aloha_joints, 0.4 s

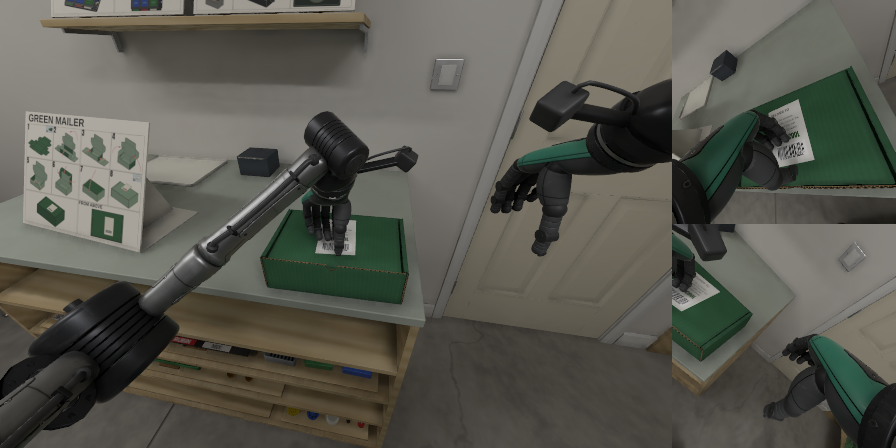R joints 70 64 -28 125 67 -101 44, 472 -259 1057, 0 -1 -100, 100 -1 0, 83, tips 15 -2 125, 21 95 125, 4 96 125, -12 96 122, -27 97 106. L joints 74 9 -50 93 30 -112 61, 554 1 959, -13 -2 -99, -97 -19 14, 38, tips 15 -20 124, 21 -72 125, 4 -74 125, -13 -74 122, -28 -76 109. Torso joints 197. Base. Head 0 24. Camera 174 0 1261, 82 0 -57, 0 -100 0
[1.297, 0.160, -0.866, 1.616, 0.518, -1.963, 1.069, 0.39, 0.015, -0.020, 0.124, 0.021, -0.072, 0.125, 0.004, -0.074, 0.125, -0.013, -0.074, 0.122, -0.028, -0.076, 0.109, 1.214, 1.118, -0.490, 2.186, 1.174, -1.768, 0.776, 0.86, 0.015, -0.002, 0.125, 0.021, 0.095, 0.125, 0.004, 0.096, 0.125, -0.012, 0.096, 0.122, -0.027, 0.097, 0.106, 0.197, 0.000, 0.000, 0.000, 0.001, 0.422]

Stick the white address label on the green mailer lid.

[1.336, 0.187, -0.910, 1.619, 0.593, -1.956, 1.113, 0.51, 0.015, -0.017, 0.125, 0.021, -0.082, 0.125, 0.004, -0.077, 0.126, -0.013, -0.078, 0.122, -0.027, -0.080, 0.109, 1.218, 1.115, -0.491, 2.183, 1.173, -1.770, 0.774, 0.86, 0.015, -0.002, 0.125, 0.021, 0.096, 0.125, 0.004, 0.096, 0.125, -0.012, 0.096, 0.122, -0.027, 0.097, 0.106, 0.197, 0.000, 0.000, 0.001, 0.001, 0.422]
